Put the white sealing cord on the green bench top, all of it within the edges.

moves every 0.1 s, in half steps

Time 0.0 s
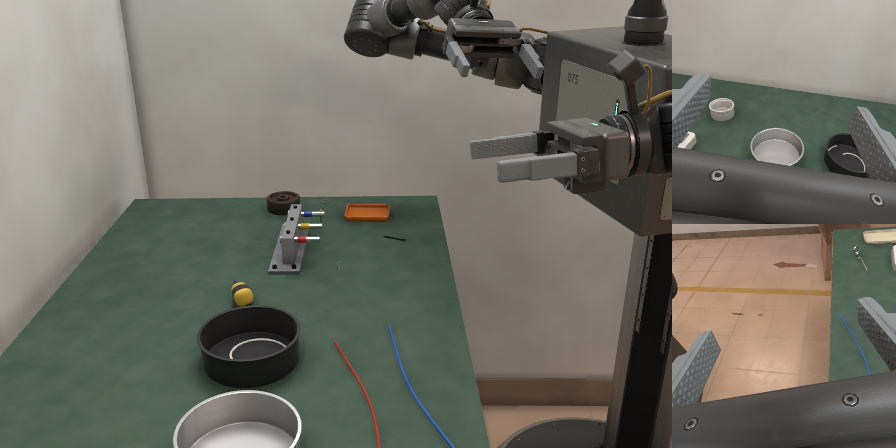C524 R562558520515533407402491481110e516555631 L537561426400507494495513599110e661539399

hold
B503500506
B512500521
B522501540
R495502494 L495504494 B529501553
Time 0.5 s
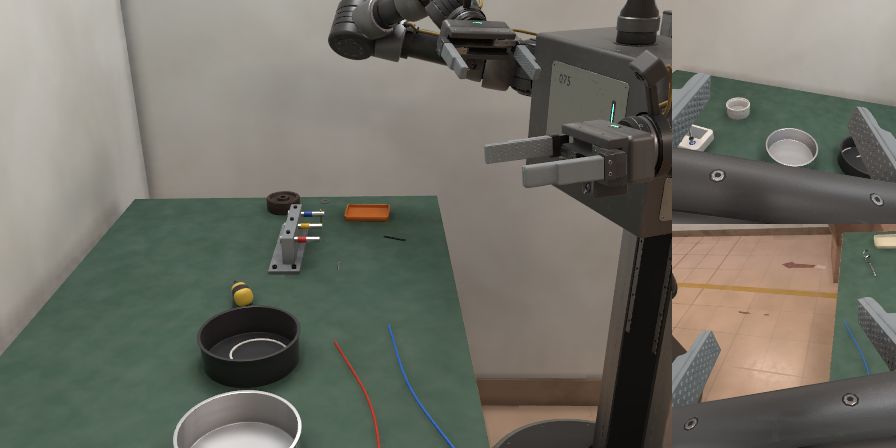C524 R559558513522533408404490473110e507555622 L542561417401507486487513598110e665539399

B530501553
L502500496 B525501545
L506496503 B516501530
hold
R504498507 L503496509
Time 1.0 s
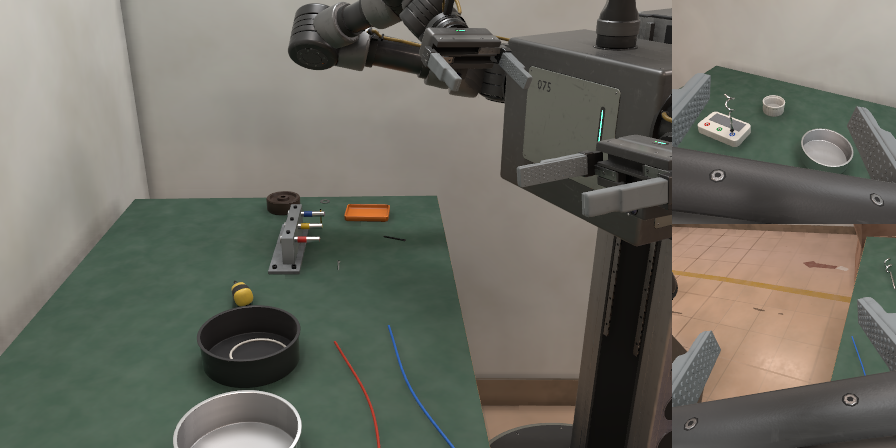C524 R555558501532533411408491463110e488555601 L548561404403507476477513596110e676539402

hold
hold
hold
hold
hold
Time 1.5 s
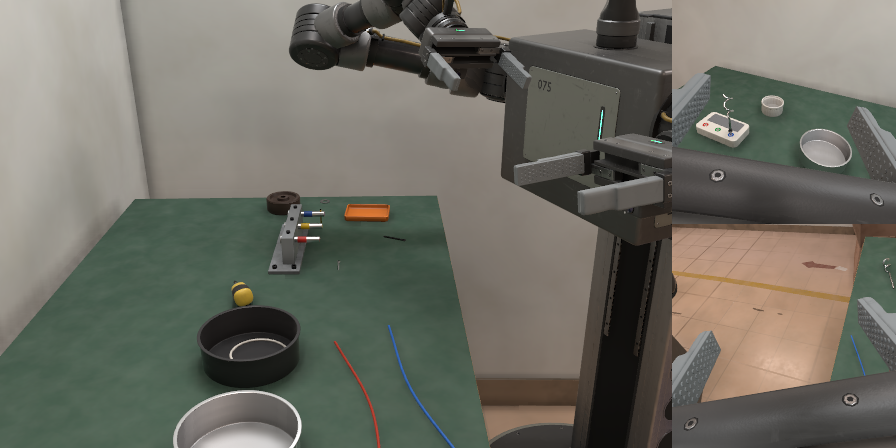C524 R555558501532533411408491463110e489555602 L548561405403507476477513596110e675539401

hold
hold
hold
R482510492
R461520485503504500500
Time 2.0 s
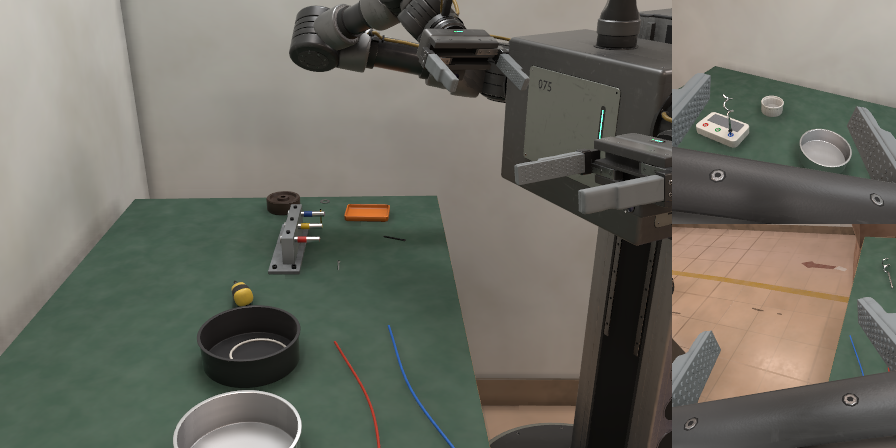C524 R554559501532533411408490463110e488556602 L548561405403507476477513596110e675539401

R433534478509514497500
R414544476513522496500
R402552477517528495500
R397554481520530495500
R396558485520532495500
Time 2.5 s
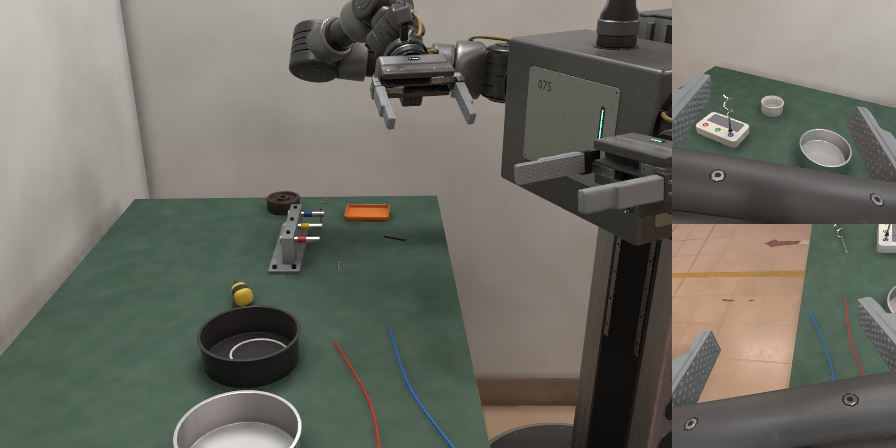C524 R530571495515545412402498482110e487562603 L548561405403507476477513596110e675539401

R397560490520532495500
R397560493520534495500
R398560494520532495484
R400560495520532495500
R398564500520532495474e500498489
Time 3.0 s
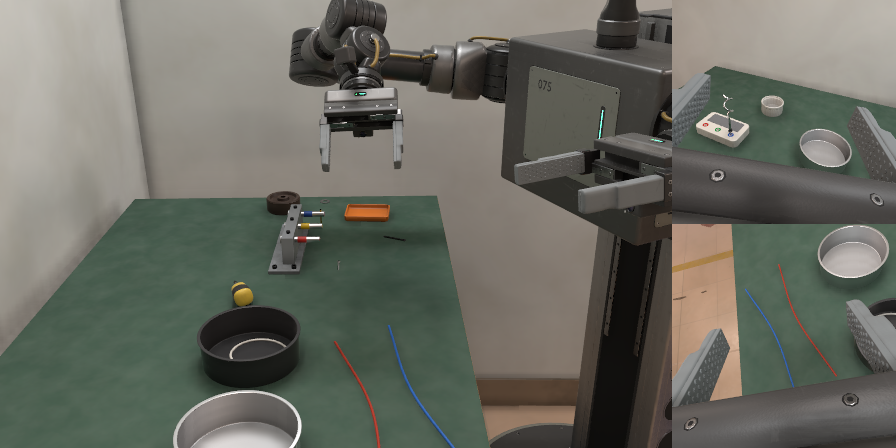C524 R504587493494559420401504510087e487565602 L548561405403507476477513596110e675539401

R398564502520532495500
R401564503519532496485
R402566504520534498500
R402568504521532496485
R405570504520532495500
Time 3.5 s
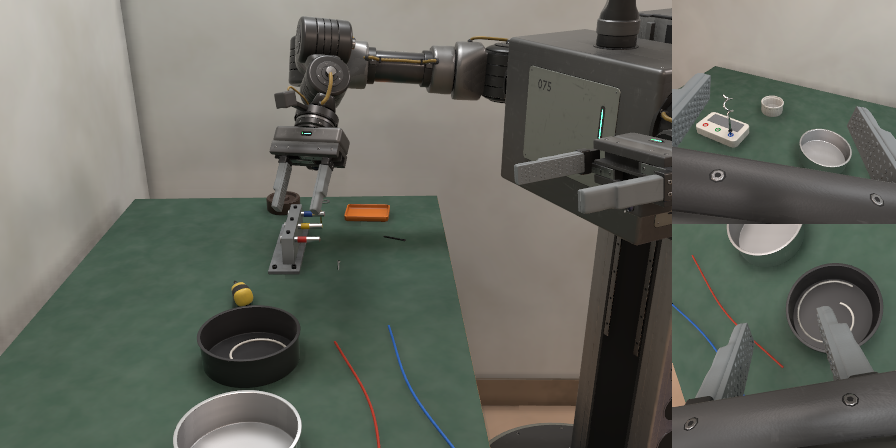C524 R479604493477573435407503537051e487566597 L548561405403507476477513596110e675539401

R406574506520532495485
R412576506519532496500
R416576504517528498496
R425576502510518499500
R436576497
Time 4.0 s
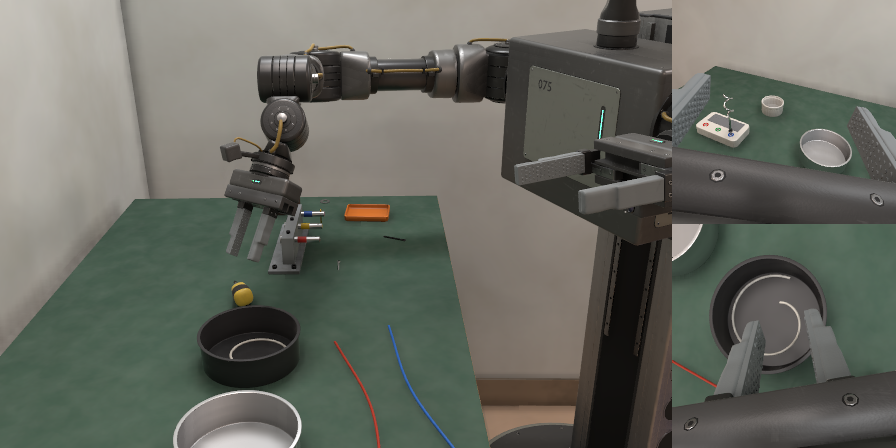C524 R459621494468581451417500556033e487571588 L548561405403507476477513596110e675539401

R455566493
R473550492
R489526494
R497510497
hold
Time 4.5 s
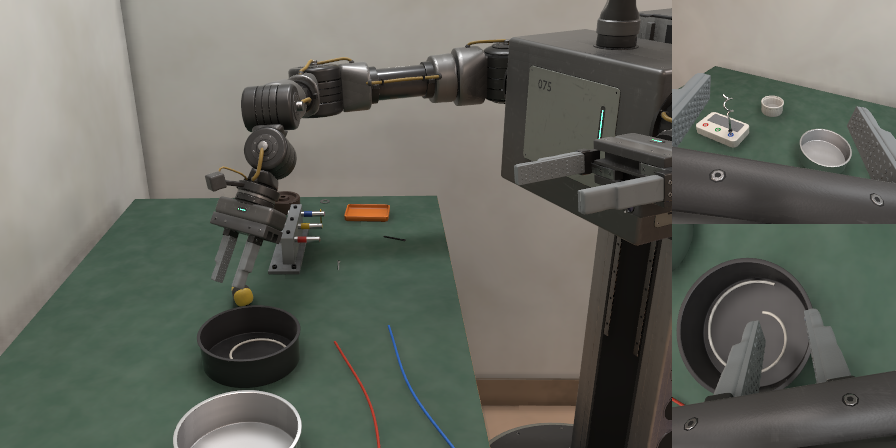C524 R453632493467581451417500556033e487578586 L548561405403507476477513596110e675539401

hold
hold
R503516494506500495483
R507532488513500491500
R509550483520500486500
R506562483522500485500
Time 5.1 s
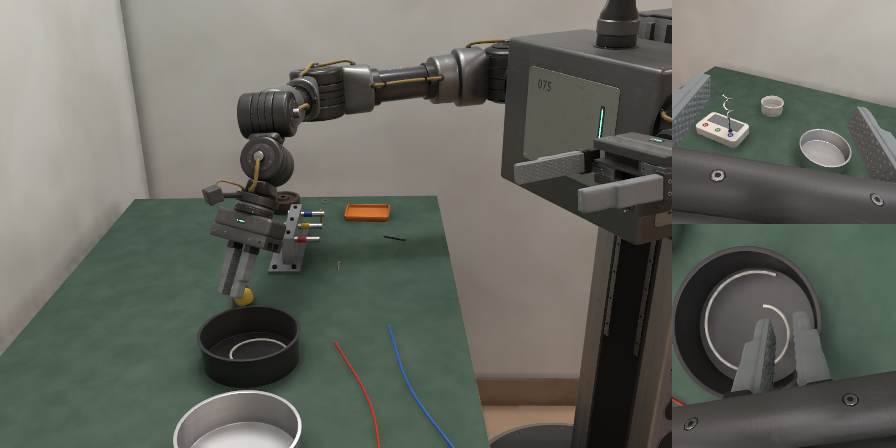C524 R454638491472586458417500556016e489578579 L548561405403507476477513596110e675539401

R499568484517500489500
R493568484509502495500
R492560488
R493548490
R493534493
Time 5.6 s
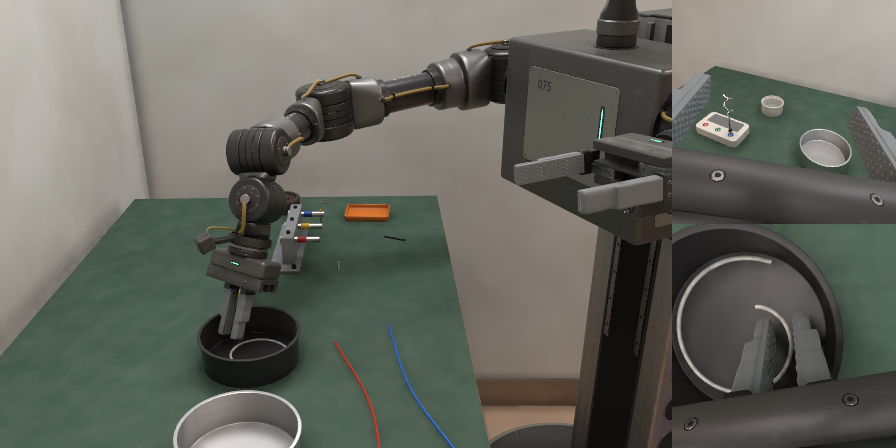C524 R452654487476591465418500557016e492584567 L548561405403507476477513596110e675539401

R496526493
R497520497
R500518500
hold
R500504500
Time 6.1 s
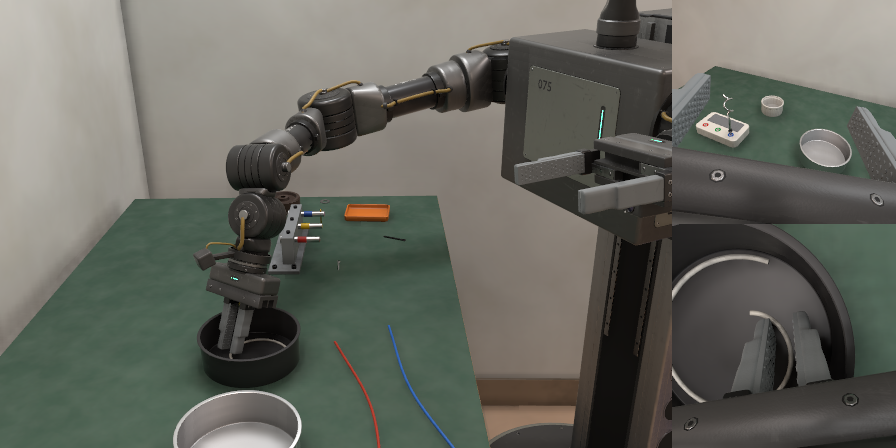C524 R452659486476591465418500557016e493587566 L548561405403507476477513596110e675539401

hold
hold
R500502500500500500484
hold
hold
hold
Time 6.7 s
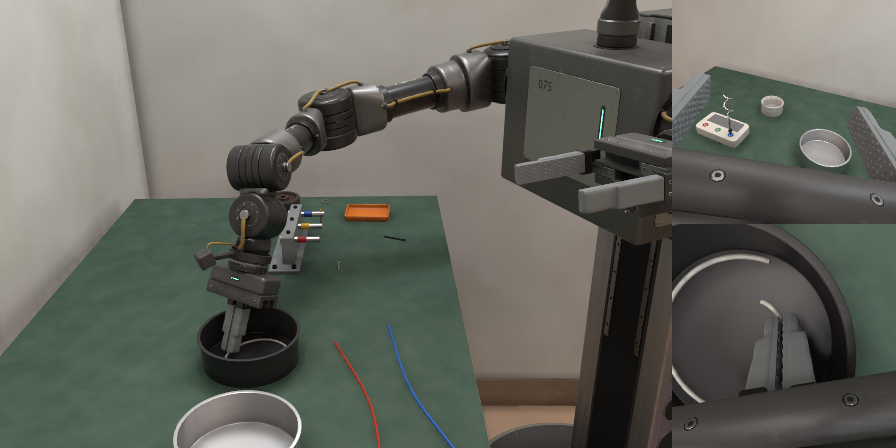C524 R452659486476590465418500557002e493587566 L548561405403507476477513596110e675539401

hold
hold
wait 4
R500482500
R500462500
R499434499
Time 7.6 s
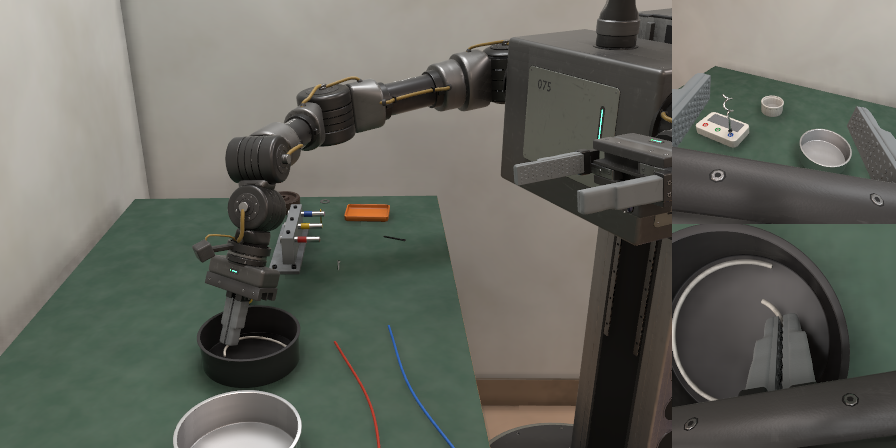C524 R452654486476590465418500557002e492585566 L548561405403507476477513596110e675539401

R500420500
R500402500499500501500
R501394499497500503500
R500388497496500504500
R500386497494502503500
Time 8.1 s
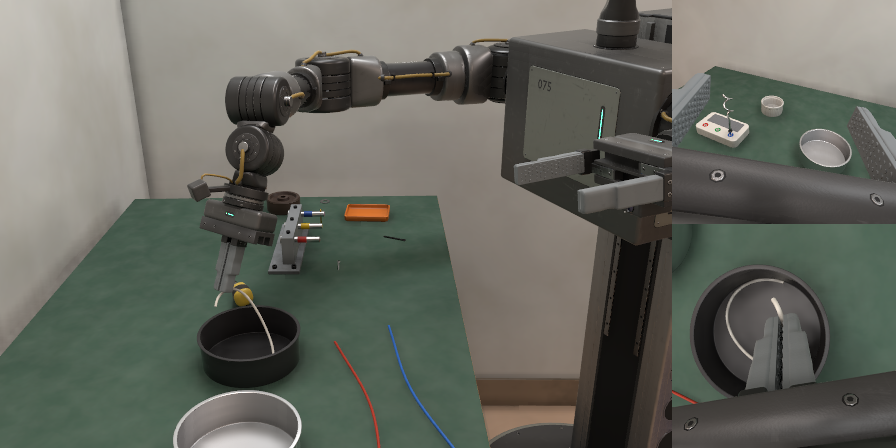C524 R452631486474589463418499557002e491571568 L548561405403507476477513596110e675539401

R502388496493502504500
R503388497493502504500e507428510
R504390499494502505500e511418506
R504388499496502504500e520408506
R509386497494502505500e524402508
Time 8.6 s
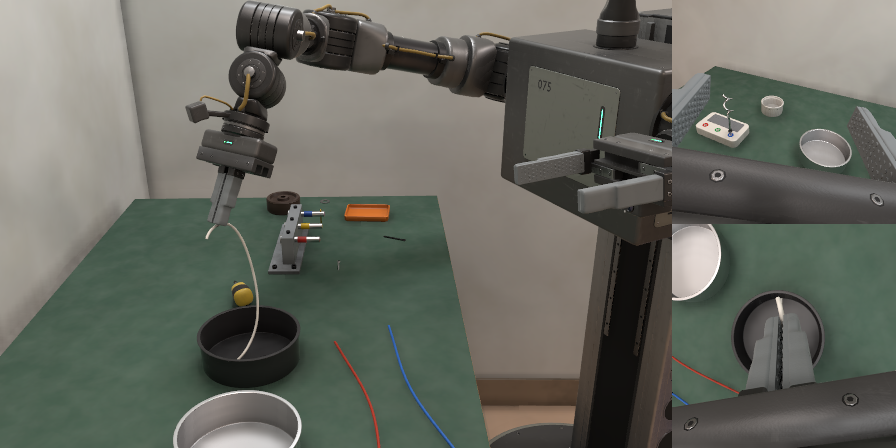C524 R453600485469586458419500559002e494552570 L548561405403507476477513596110e675539401

R511388498493502504500e529402511
R520392503493502504500e529414516
R528394509493500504500e530420524
R546408523494500505500e523432542
R564428533496502504500e521438557
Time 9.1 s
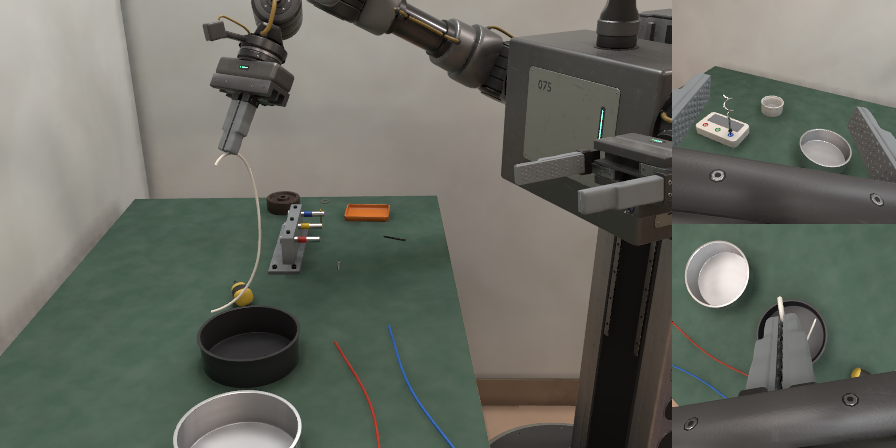C524 R461574488465582454420499560002e501530576 L548561405403507476477513596110e675539401

R581458545494502503500e510456572
R589486551494502503500e507468578
R590512555494500503500e506476577
R587528555
R578538548
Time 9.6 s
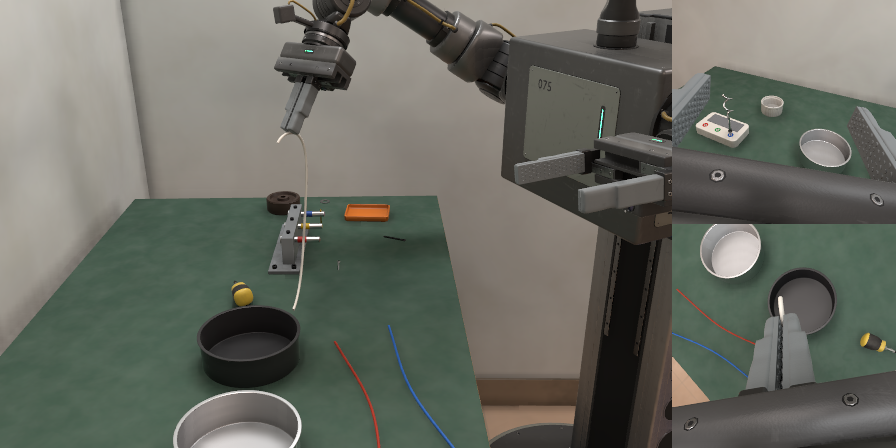C524 R482574501462578451421500561002e503522594 L548561405403507476477513596110e675539401

R562540537
R542538527
R526532516
R512518507
R506508503
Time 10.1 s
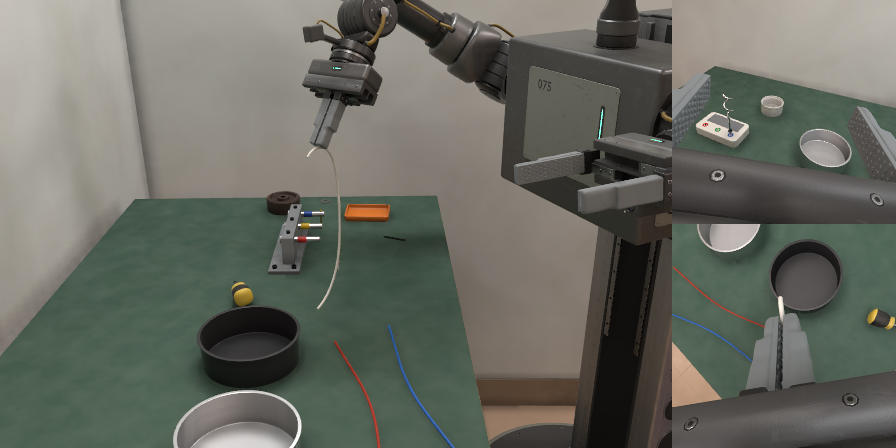C524 R490581506463579451420500561002e501524598 L548561405403507476477513596110e675539401

hold
hold
hold
hold
hold
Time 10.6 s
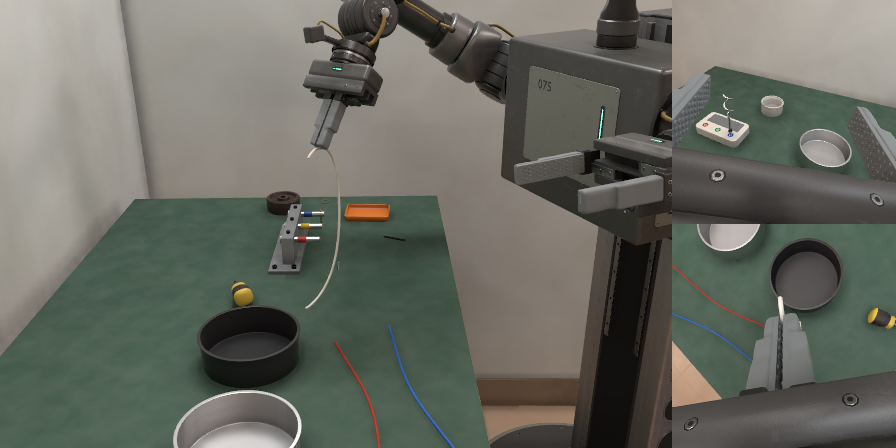C524 R491581506463579451420500561002e501524598 L548561405403507476477513596110e675539401

hold
hold
hold
hold
hold
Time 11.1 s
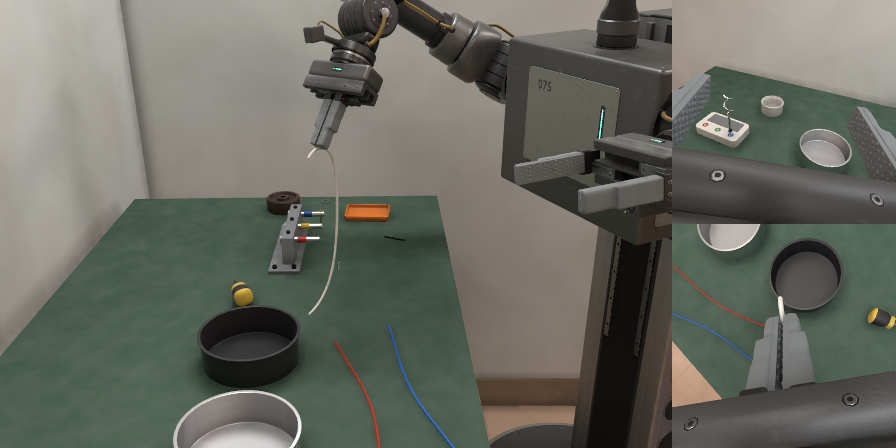C524 R491581506463579451420500560002e501524598 L548561405403507476477513596110e675539401

hold
hold
hold
hold
hold
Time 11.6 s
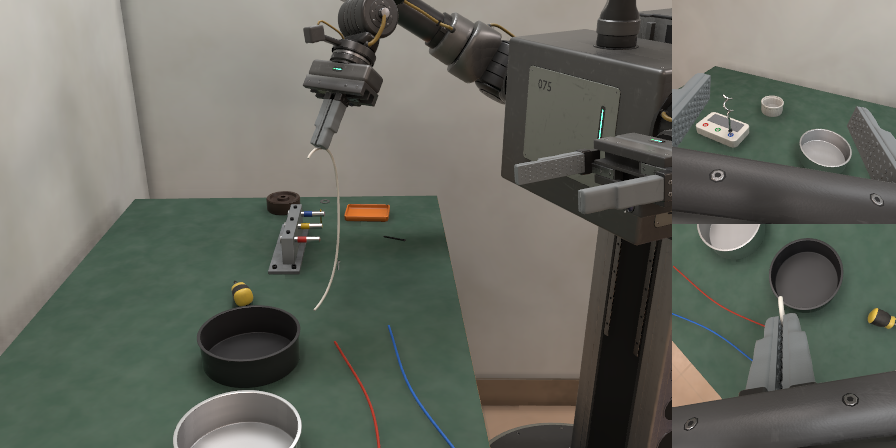C524 R491581506463579451420500560002e501524598 L548561405403507476477513596110e675539401

hold
hold
hold
hold
hold
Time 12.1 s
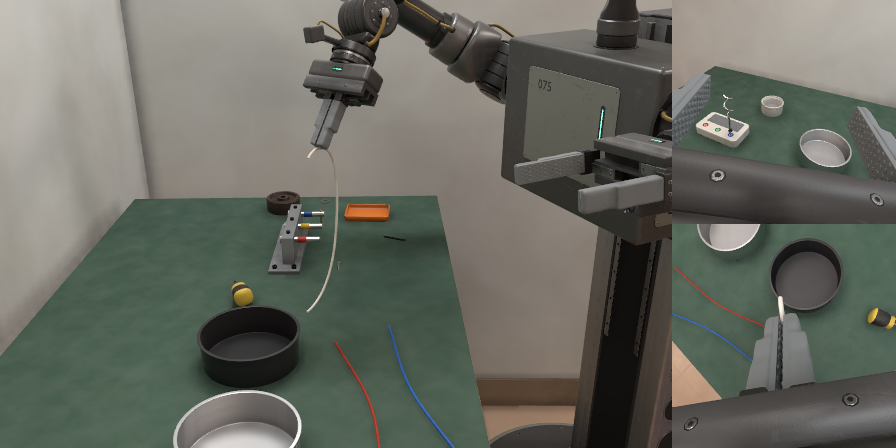C524 R491581506463579451420500560002e501524598 L548561405403507476477513596110e675539401

hold
hold
hold
hold
hold
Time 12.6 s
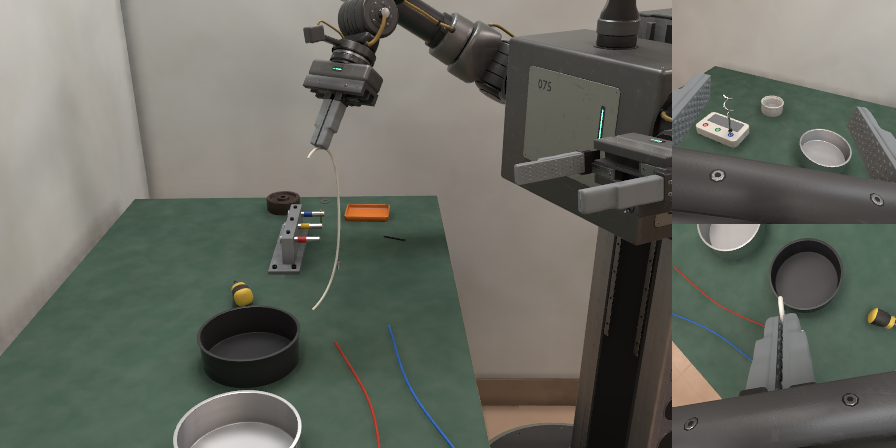C524 R491581506463579451420500560002e501524598 L548561405403507476477513596110e675539401

hold
R504518502
R511540503
R514564503
R514580503500502500500e482532484
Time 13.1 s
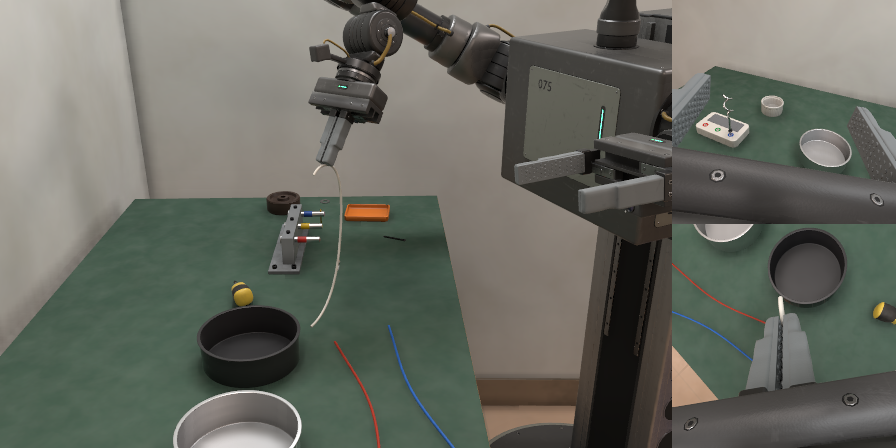C524 R493590506463579451420500561002e499527597 L548561405403507476477513596110e675539401

R514594503500504500500
R514602503500508500500
R510606502500510500500
R503608503500512500500
R496606507500514500500e480560458
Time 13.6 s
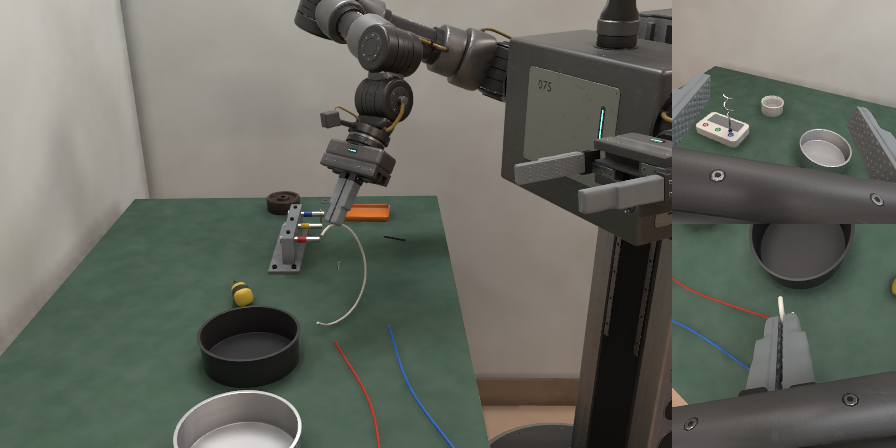C524 R495613507459579454425500566002e494540589 L548561405403507476477513596110e675539401

R491606514500516500500
R485602522500514500500
R478598532500514500500
R466588548500516500500
R458576561500516500500
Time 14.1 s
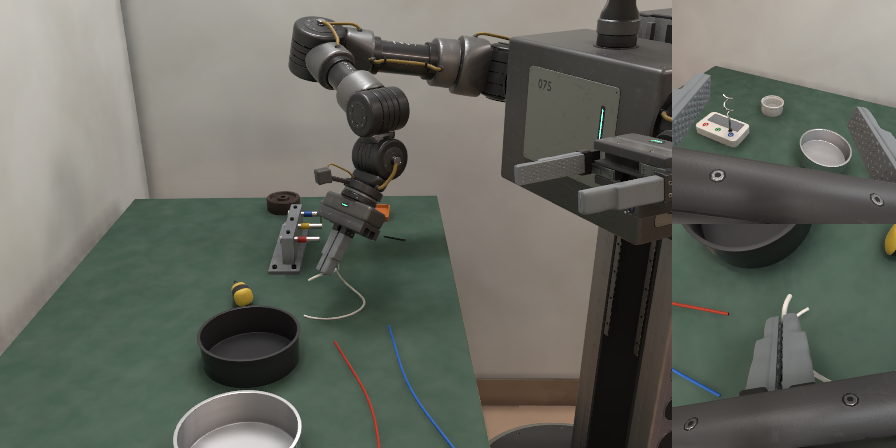C524 R489641515453579460435500576002e489558586 L548561405403507476477513596110e675539401

R452564572500514500500e487556567
R450554575499512501500e490544580
R455548567500510500500e496546581
R464544553500506500500e501544571
R478540532
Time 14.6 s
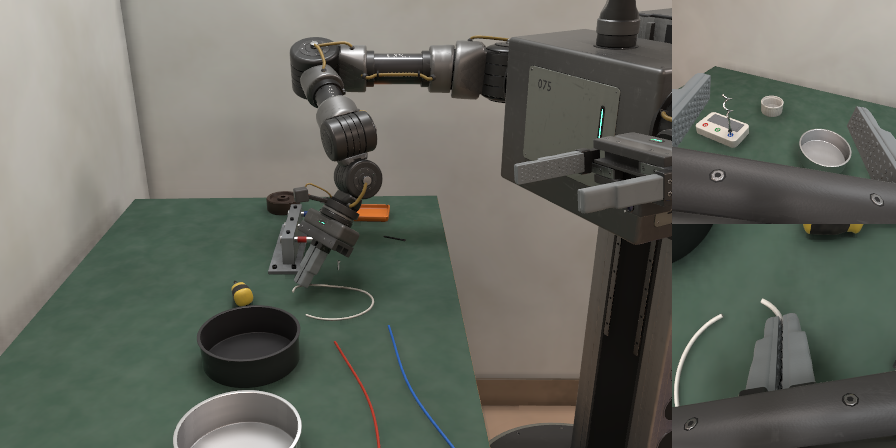C524 R478654531450579465442500582002e487571605 L548561405403507476477513596110e675539401

R490534515
R498520504
hold
hold
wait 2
R500500500500500500520
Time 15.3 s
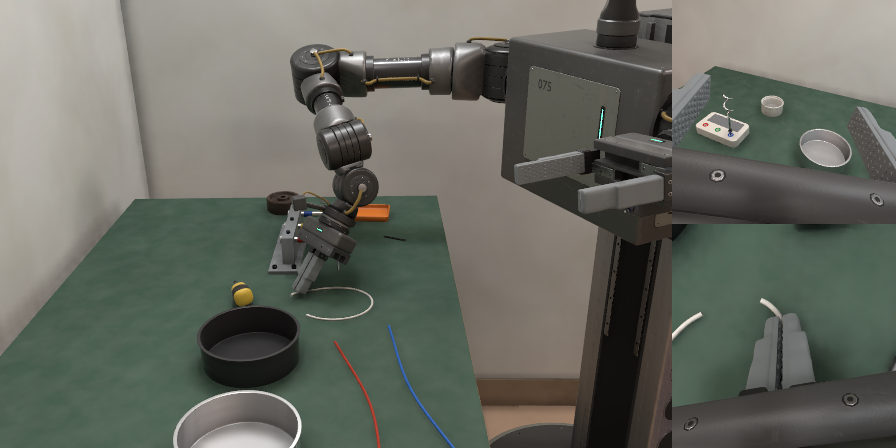C524 R477658532450579464442500582002e487575608 L548561405403507476477513596110e675539401

hold
hold
hold
hold
hold
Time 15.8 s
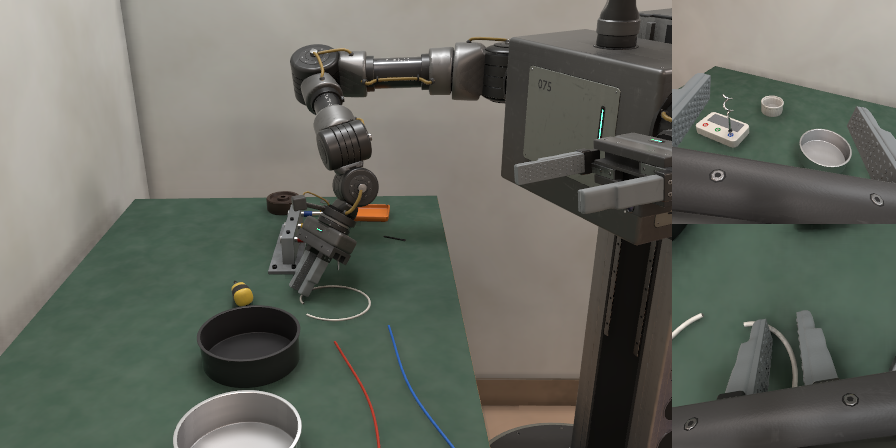C524 R477658532450579464442500582022e487575608 L548561405403507476477513596110e675539401

R501488501500500500513
R501466501
R507438504500500500540
R515414510500500500540
R528406518500500500540
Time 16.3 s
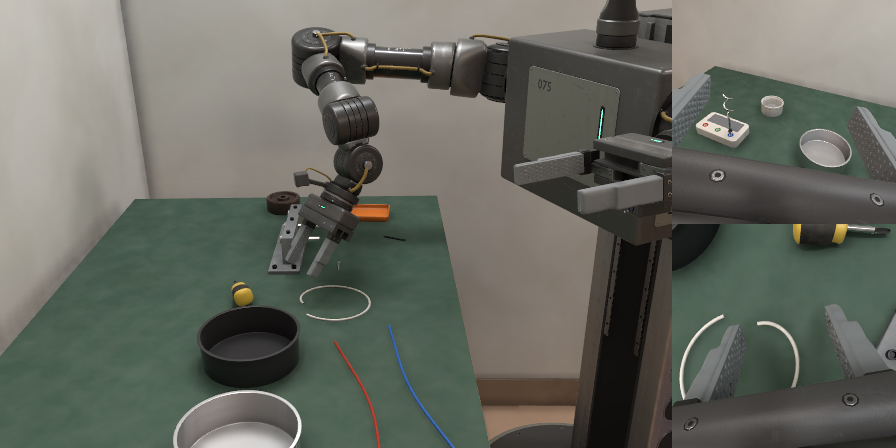C524 R479647533450579464442500581064e487566608 L548561405403507476477513596110e675539401

R536404527500500500540e516404499
R537416528501500499532
R535434525
R525460518e517444495
R511482509
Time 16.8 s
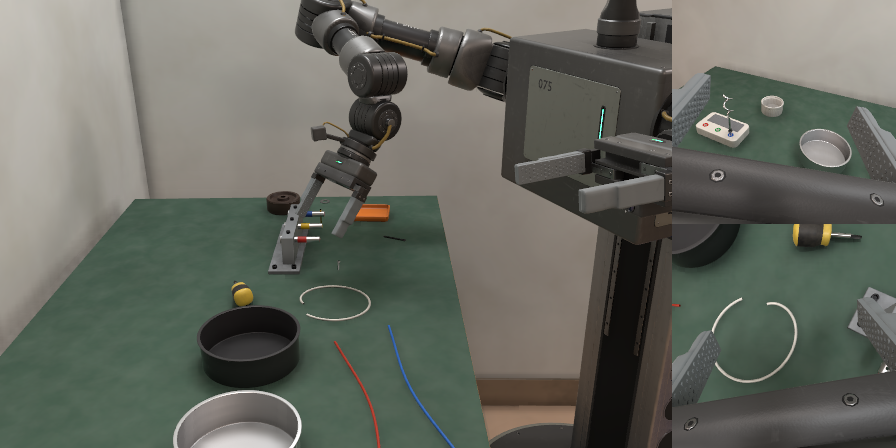C524 R487628539450579464442500581110e491547609 L548561405403507476477513596110e675539401

hold
R500500500500500500500
hold
hold
hold
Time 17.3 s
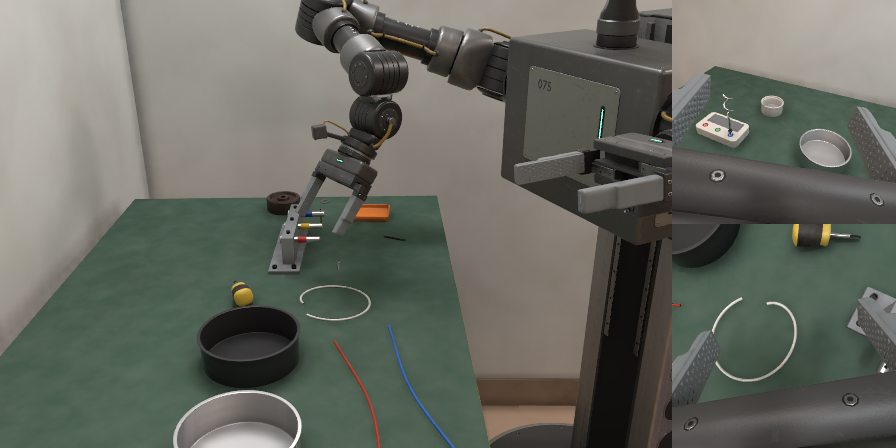C524 R487628539450579464442500581110e492545609 L548561405403507476477513596110e675539401

hold
hold
hold
hold
hold
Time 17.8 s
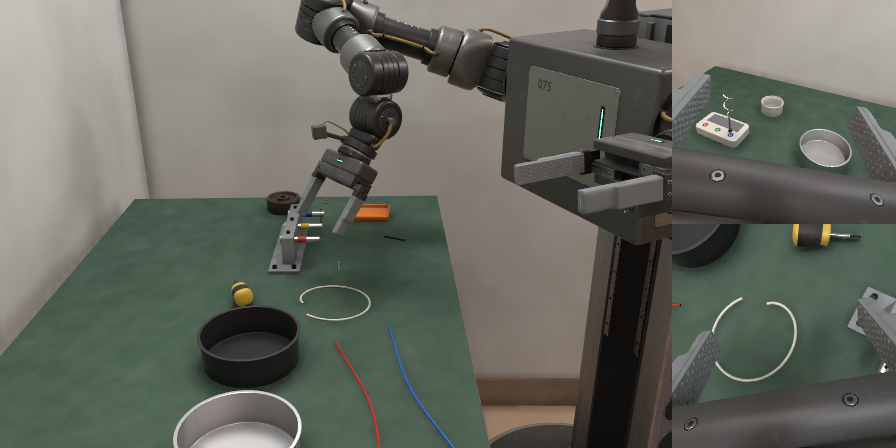C524 R487628539450579464442500581110e492545609 L548561405403507476477513596110e675539401

done
